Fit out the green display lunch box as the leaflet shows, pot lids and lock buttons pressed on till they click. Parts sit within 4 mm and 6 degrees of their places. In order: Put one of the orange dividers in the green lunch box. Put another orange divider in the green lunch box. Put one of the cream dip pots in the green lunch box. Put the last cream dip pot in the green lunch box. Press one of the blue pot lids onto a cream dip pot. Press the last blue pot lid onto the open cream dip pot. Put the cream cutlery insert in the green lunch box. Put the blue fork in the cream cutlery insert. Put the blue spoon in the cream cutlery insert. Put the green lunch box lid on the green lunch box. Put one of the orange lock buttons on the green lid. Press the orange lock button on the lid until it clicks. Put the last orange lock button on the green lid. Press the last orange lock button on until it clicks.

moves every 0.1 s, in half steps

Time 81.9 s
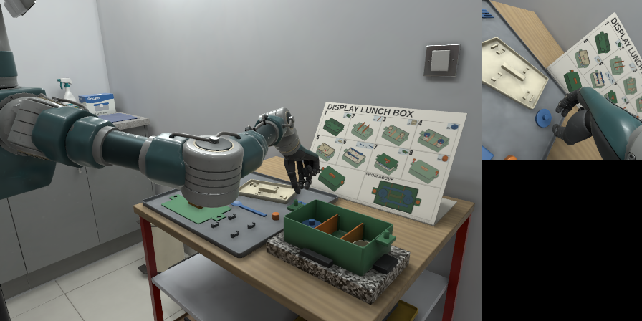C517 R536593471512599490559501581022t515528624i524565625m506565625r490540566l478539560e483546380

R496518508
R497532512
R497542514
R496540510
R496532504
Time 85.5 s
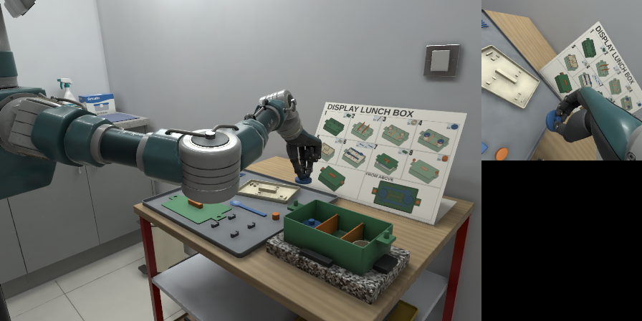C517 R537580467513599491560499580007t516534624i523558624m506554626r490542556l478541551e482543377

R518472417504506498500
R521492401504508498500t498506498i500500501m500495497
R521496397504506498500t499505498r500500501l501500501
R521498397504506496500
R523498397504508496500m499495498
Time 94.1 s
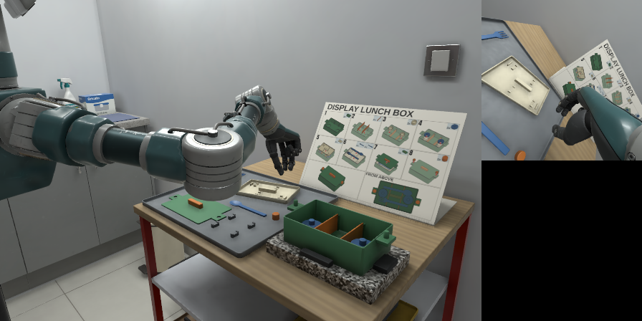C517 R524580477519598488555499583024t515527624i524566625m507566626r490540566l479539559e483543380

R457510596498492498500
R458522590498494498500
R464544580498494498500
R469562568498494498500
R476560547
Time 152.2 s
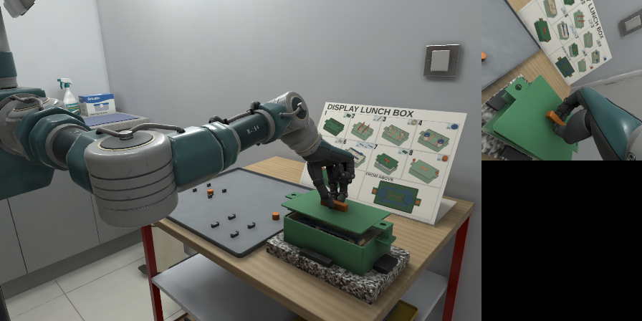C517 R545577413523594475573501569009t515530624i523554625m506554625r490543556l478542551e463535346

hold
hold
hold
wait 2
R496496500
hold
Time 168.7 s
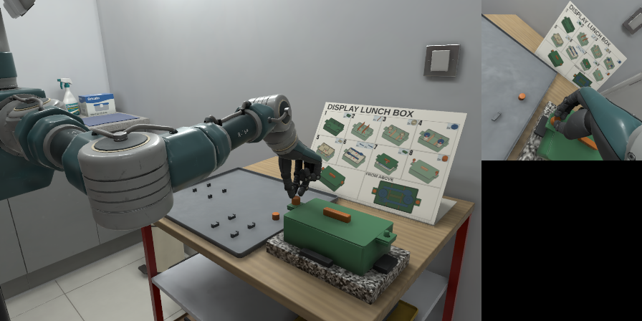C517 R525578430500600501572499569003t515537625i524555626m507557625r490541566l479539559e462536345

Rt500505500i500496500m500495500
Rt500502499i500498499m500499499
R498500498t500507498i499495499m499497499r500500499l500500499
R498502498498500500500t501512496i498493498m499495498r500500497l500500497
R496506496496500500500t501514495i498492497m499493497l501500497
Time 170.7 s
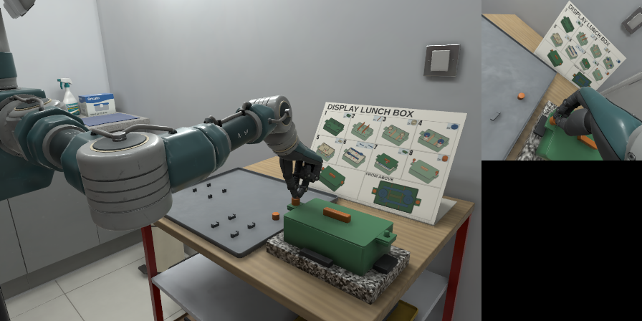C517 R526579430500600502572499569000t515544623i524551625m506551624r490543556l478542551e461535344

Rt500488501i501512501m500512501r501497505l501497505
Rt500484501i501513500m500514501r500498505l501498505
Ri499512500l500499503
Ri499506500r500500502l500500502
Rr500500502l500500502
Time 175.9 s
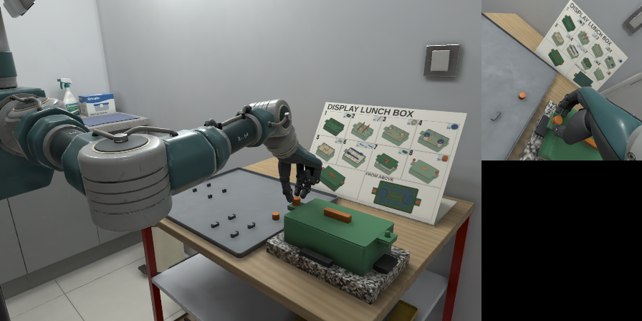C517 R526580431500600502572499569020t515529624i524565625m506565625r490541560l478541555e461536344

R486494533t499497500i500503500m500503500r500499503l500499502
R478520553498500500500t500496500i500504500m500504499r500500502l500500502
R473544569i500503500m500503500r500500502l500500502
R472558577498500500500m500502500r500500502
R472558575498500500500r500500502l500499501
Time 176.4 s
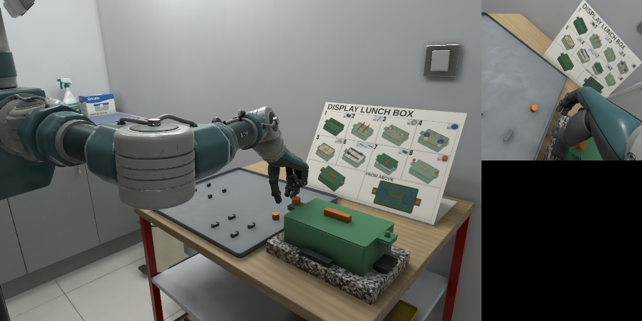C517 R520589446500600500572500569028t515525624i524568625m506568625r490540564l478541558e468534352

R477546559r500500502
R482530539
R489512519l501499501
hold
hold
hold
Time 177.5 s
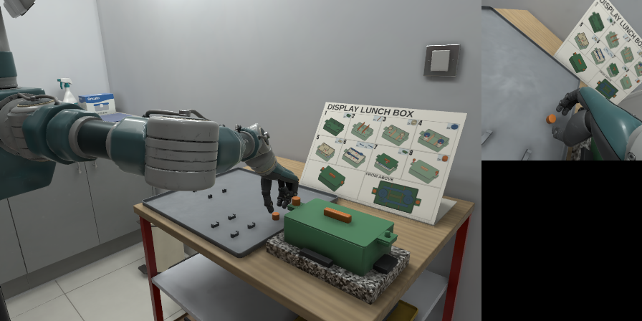C517 R517600456500600500572500569028t515525624i524568625m506568625r490540566l479539559e475533362

R496530508
R496522502
R496514500
hold
hold
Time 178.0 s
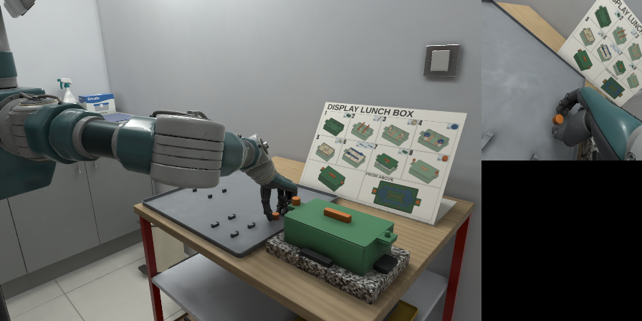C517 R517606457500600500572500569028t515525624i524568625m506568625r490540566l479539559e477533363

hold
Rt500504500i500495500m500495500
hold
Ri500495500m500495500
Rt500503500i500495500m500495500
Rt500503500i500495500m500495500
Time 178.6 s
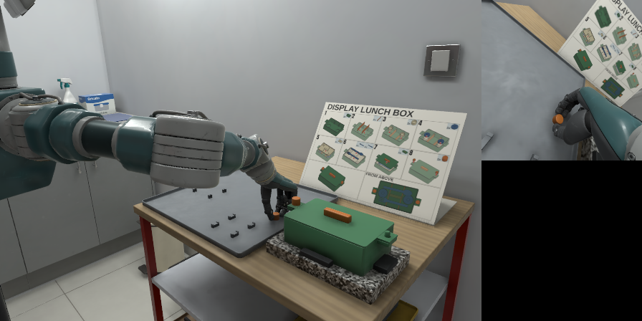C517 R517606457500600500572500569018t515529624i524562625m506563625r490540566l479539559e477533363

Ri500495500m500495500
Rt500499500i500498500m500495500
Rt500502499i500498499m500499499
Rt501509498i499496498m500498498r500500498l500500499
Rt501515496i499494498m500496497r500500497l501500497
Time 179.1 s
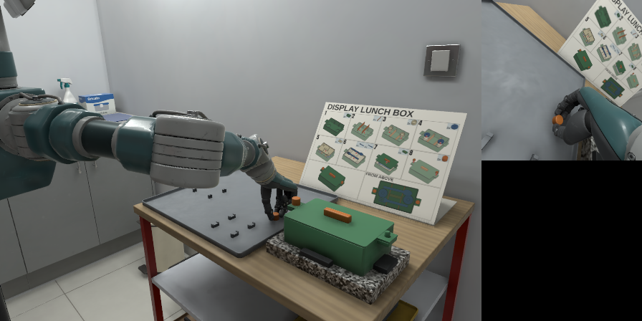C517 R517606457500600500572500569014t515529624i524559625m506559625r490540566l479539559e477533363

Rt501515496m500495498
Ri499493498m499494498r500500497
Rr500500497l501500498
Rl500500498
Rr500500497l500500498
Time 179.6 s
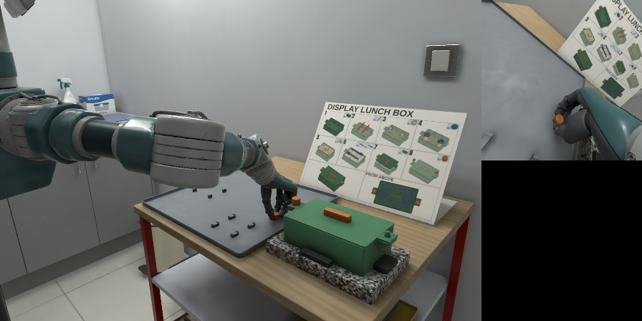C517 R517606457500600500572500569012t515532624i524559625m506559625r490540561l479539555e477533363

R498496500l500500498
R498490500r500501497l500501498
R498474498
R500452494
R504430490t502513496r499501498l500501498
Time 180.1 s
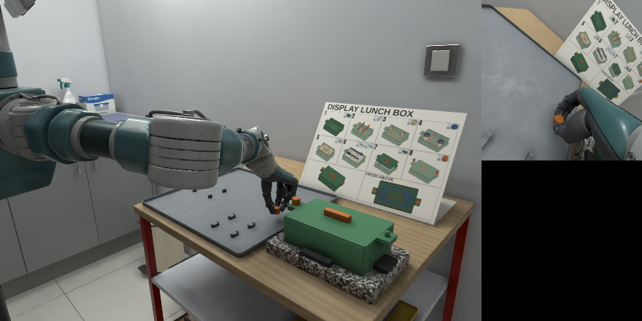C517 R517599457500600500572500569012t515532624i524559625m506559625r490541558l479540553e476533362

R507412486
R509402482
R513398477r500502499l500501499
R519412469
R530436455
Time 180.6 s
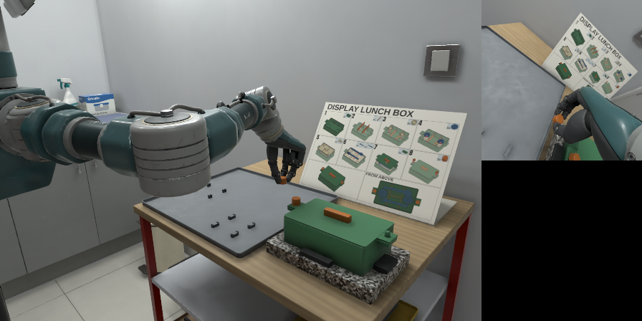C517 R521576451500600500572500569012t515532624i524559625m506559625r490543556l478542551e473532357

R541464438
R552484423
R556496415e475512471
R558498413
R556498415
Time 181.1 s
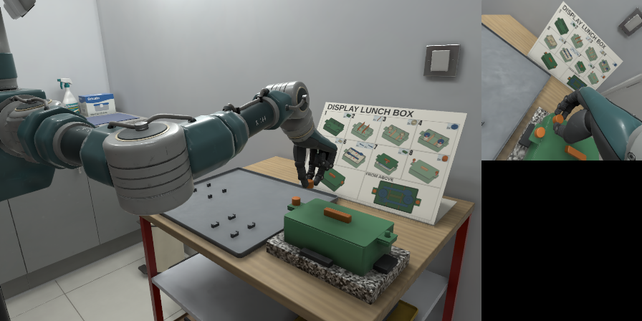C517 R536573430500600500572500569012t515532624i524559625m506559625r490543556l478542551e467534350

R556498415
R556500415
R558500415
R558500415
R558498413
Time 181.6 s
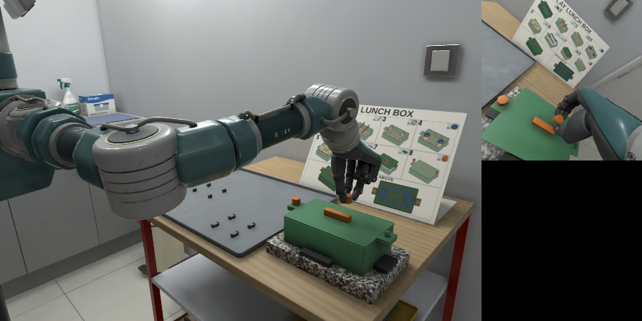C517 R551573409500600500572500569012t515532624i524559625m506559625r490543556l478542551e465534348

R554502415
R552508421i498492497
R543516436
R530520457
R513516475
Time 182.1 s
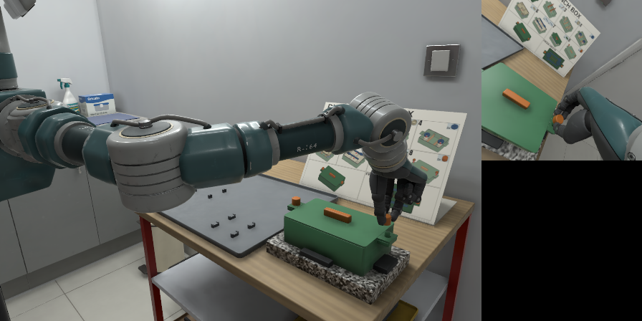C517 R563577392500600500572500569012t515532624i524559625m506559625r490543556l478542551e468533351

hold
R498500498
R496498500
hold
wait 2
R494498500
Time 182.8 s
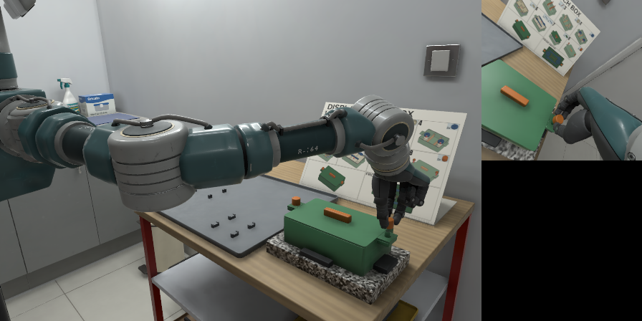C517 R563578392500600500572500569012t515532624i524559625m506559625r490543556l478542551e468533351

hold
hold
hold
R496500500
R496504500
R498508500
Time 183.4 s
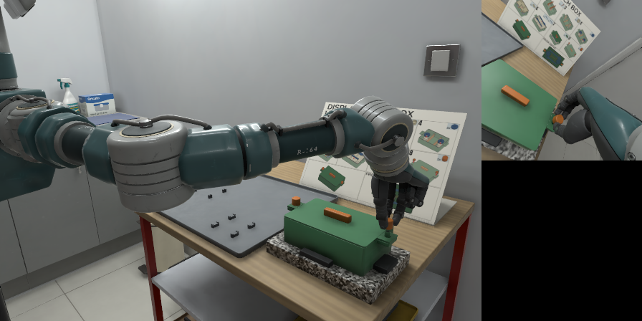C517 R563578392500600500572500569012t515532624i524559625m506559625r490543556l478542551e468533351

R498512500
R498512500
R496512500
R496510500
R496506500
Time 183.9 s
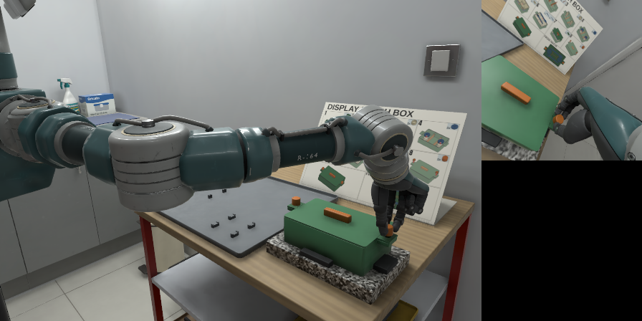C517 R563582392500600500572500569012t515532624i524559625m506559625r490543556l478542551e468533351

hold
hold
hold
Rt500506499i499496499m500497499
Rt501500500i500499500m500499500
Rt500499500i500501500m500501500
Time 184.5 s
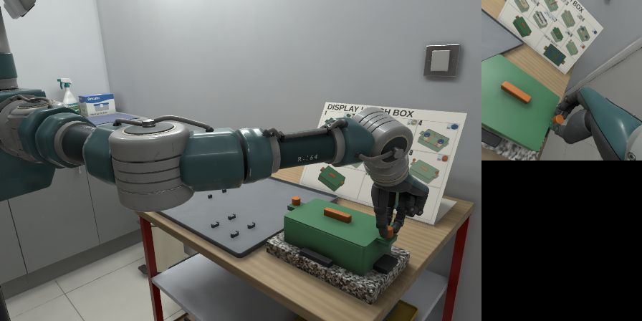C517 R563582392500600500572500569013t515531624i524559626m506559625r490543556l478542551e468533351

Rt500499500i500502500m500502500
Rt500499500i500503500m500503500
Rt500499500
hold
Ri500503500m500503500r500499502l500499501
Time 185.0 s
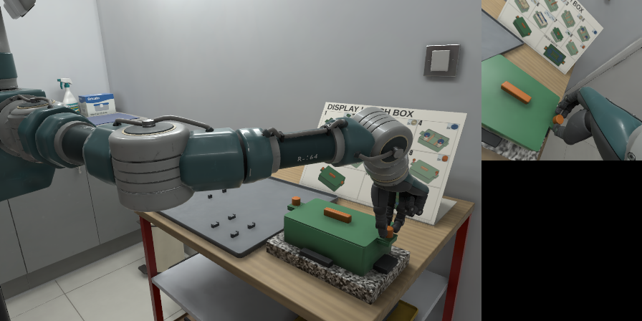C517 R563582392500600500572500569018t515529624i524562626m506562625r490543556l478542551e468533351

R496494500r500498506l501498505
R496488500m501502500r500499505l500498504
R496482500r500499503l501498504
R496480500r500498504l500499504
R496484500
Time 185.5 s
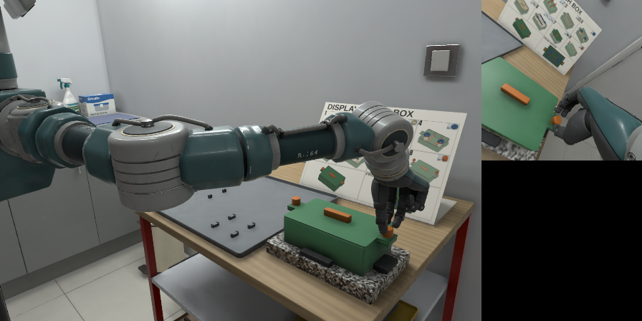C517 R563579392500600500572500569021t515529624i524565626m506565625r490541562l478539556e468533351

R496490500l500501503
Rr500500502l501500502
hold
Rt500505500i500494500m500495500r500501502
Rr500501501
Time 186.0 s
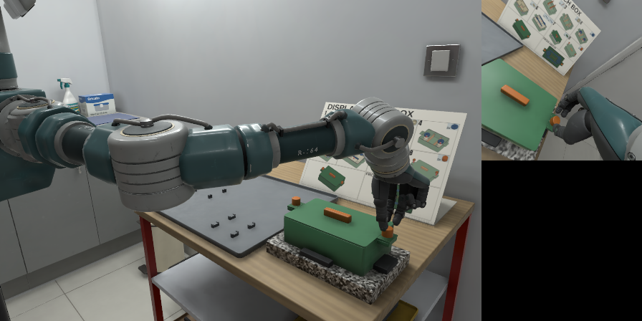C517 R563578392500600500572500569017t515531624i524562626m507562626r490540566l479539560e468533351

Ri500494500m500495500
Rt500504500i500494500m500494500
Rt500504500i500494500m500495500
Rt500504500i500493500m500494500
Rt500504500i500494499m500494499
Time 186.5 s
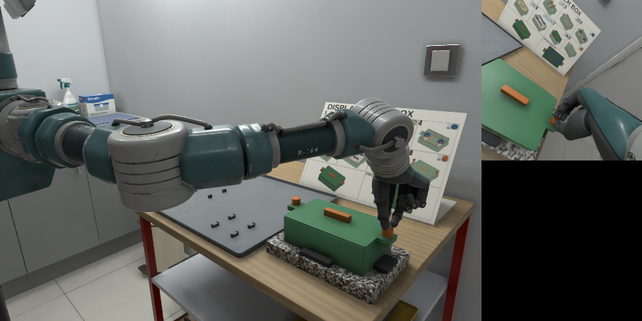C517 R563578392500600500572500569002t515537624i524553626m507554626r490540566l479539560e468533351

Rt500504500m500495500
R494498498t500504500
R492500496t500504500
R492504496t500502499i499499500m500498499
R494510496498500502500t501507498i499497499m499496498r500500498l500500499
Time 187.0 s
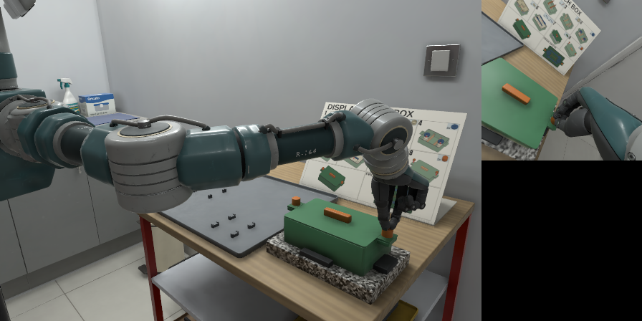C517 R562579391500600500572500569000t515540624i524550625m507550625r490540566l479539560e467533350

R494518498m499497498r500500497l501500497
R494526496496500502500t500504499i499498499m500498499r500500497
R492532494496498504500r500500497l500500497
R492534492
R492538492r500501498l500501499
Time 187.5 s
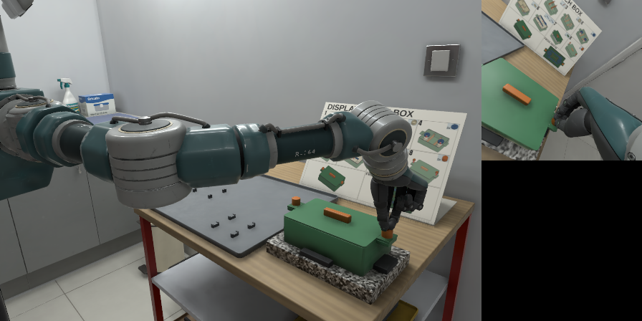C517 R562580392500600500572500569000t515540624i523549624m506548624r490540562l479539556e468533351

R492538492494500504500t501509497i500497499m499498499l500501499
R494534492t502515494i499495498m499496498r500501498l500501498
R494526492494500504500r500500497
R494516492496500504500t502512496i499496499l500501498
R496504494498500502500t501507498i500498500m500497500r499501498
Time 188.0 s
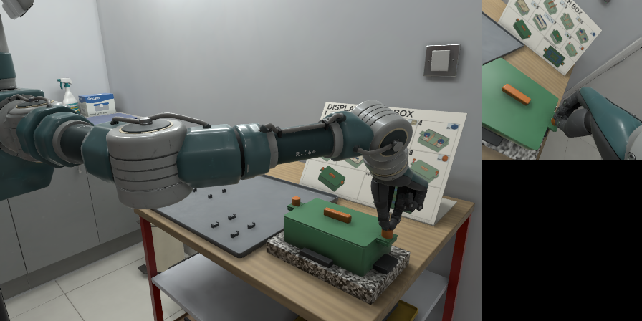C517 R562579391499600500572500569000t515542624i523549625m506548624r490541559l478541553e468533351

R498496498498500500500t501507498m500498499r499501500
R498494502500500498500t501508497
R498492504t501507498i499499499m500499499r500500501l501500501
Rt501499499i500506500m500506500r500500502l501498502
Rt500490500i502514501m501513500r500500504l500500503
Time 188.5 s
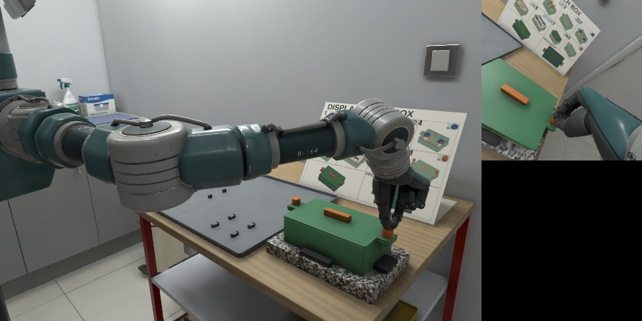C517 R563579391500600500572500569000t515541624i524552625m506552625r490541560l479540554e468533351

Rt500487500i501514500m500515500r500499503l500499505
Rt500488501i500511500m500511501r500500502
Rr500500502l501499503
Rr500500502
Rr500500502
R496502500r500500502
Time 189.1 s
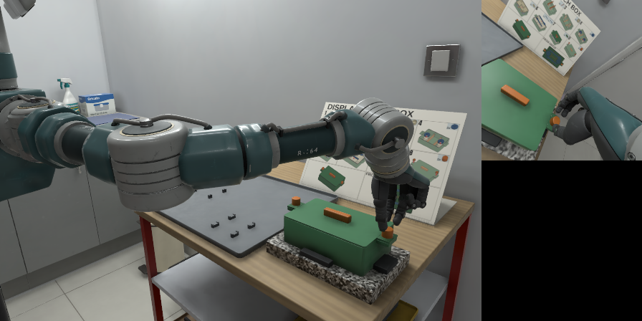C517 R563579392500600500572500569022t515528624i524565625m506565625r490541564l479539559e468533351

R496510500
R496516500r500499501
R496518500
R496514500
hold
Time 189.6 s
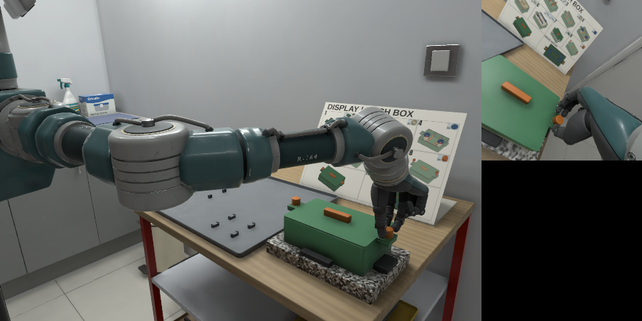C517 R563582392500600500572500569022t515528624i524565625m506565625r490540566l479539559e468533351

hold
hold
Rt500505500i500495500m500495500
hold
Rt500505500i500495500m500495500
Rt499500500i500495500m500495500
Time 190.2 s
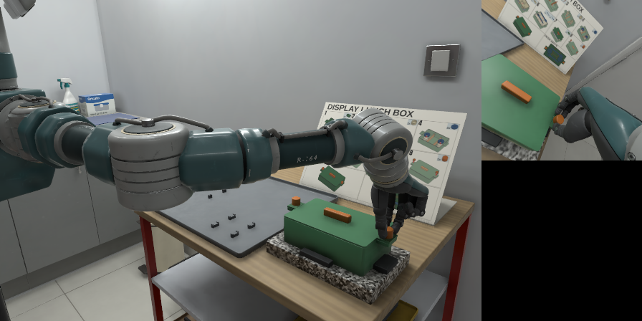C517 R563582391500600500572500569015t515531625i524560625m506561626r490540566l479539559e468533351

Ri500495500m500499500
Rt500503499i499499500m500498499
Rt501509498i499498499m500497498r500500499
Rt501515496i499497498m500494497r500500497l500500497
Rt501513496i499496498
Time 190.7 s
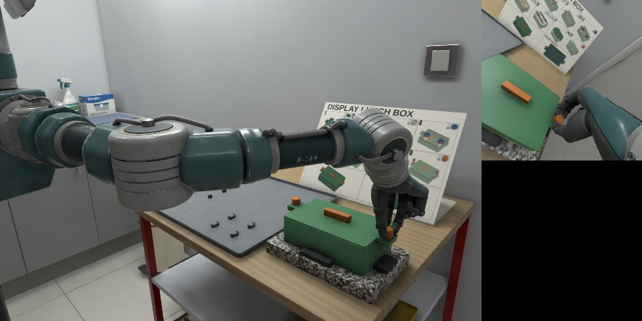C517 R563583391500600500572500569013t515532624i524559625m506560626r490540564l479539558e468533351

Rt501512497i499495498r500500497l501500497
Rt501511497r500500497l501501498
Rl501501498
Rr500500497l500500498
Rl500500498
Rr500501497l500500498
R498498502
Rr500501498l500501498
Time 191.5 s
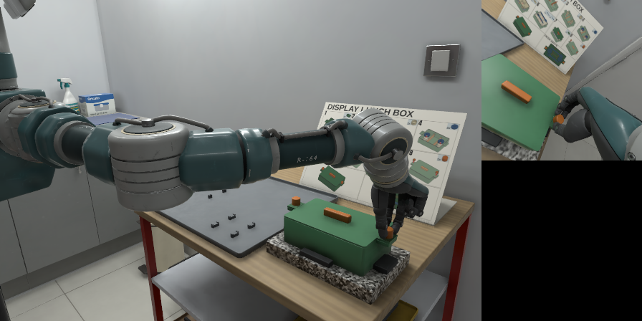C517 R563583391500600500572500569012t515532624i524559625m506560625r490540558l479540553e468533351

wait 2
R496496502r500501499l500501499
hold
R496494502
R496492500r499502499
R496492500
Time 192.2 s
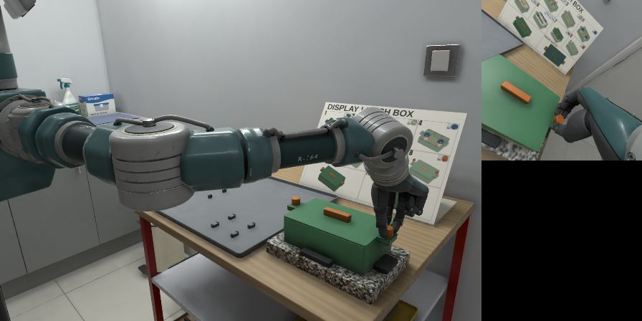C517 R563582392500600500572500569012t515532624i524559625m506560625r490543556l478542551e468533351

hold
R496494500
Rt501513496i499494498m500493497
Rt501515495
Ri499493498m500492497
Rt501520493i498491497m499490496r500500501
R496498500t504534484i496483493m499483491l501499501
R496500500t507547471i495476488m498475485
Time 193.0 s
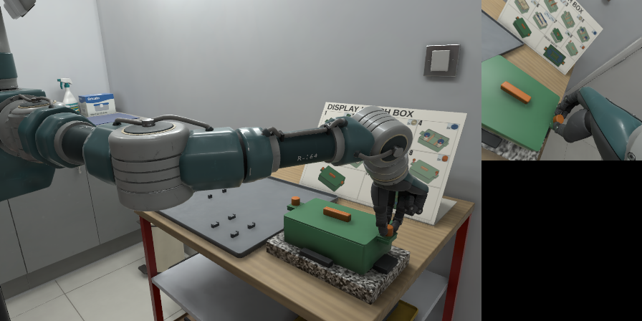C517 R563582392500600500572500569011t516533624i523558625m507560625r490543557l478541551e468533351

R498502500t507547471i495476488
R496502500t504536483i497482493m498482491l500501500
Rt501512496i498494498m500494497
Rt500498500i499502500m501500500l500500499
Rt500498500i499502500m499501500l500499500
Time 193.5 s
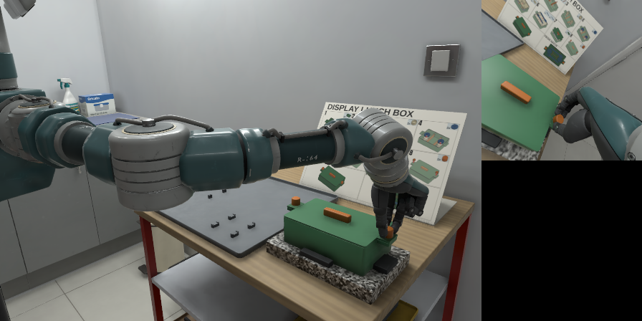C517 R563582392500600500572500569014t515531624i524559625m507561626r490543557l478542551e468533351

Rt500498500i499502500m500502500
Rt500498500i499503500m500502500
Rt500498500i500503500m500503500
hold
Rt500499500i500502500r500500502l501500502
